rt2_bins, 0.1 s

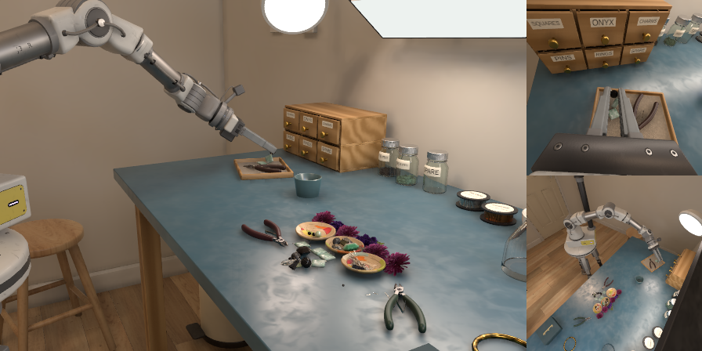R 382 700 50, 74 37 -56, 45 -89 0, 14. Camera 746 -500 329, -29 92 -27, 95 30 -1

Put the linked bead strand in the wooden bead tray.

0 128 128 128 128 128 128 255
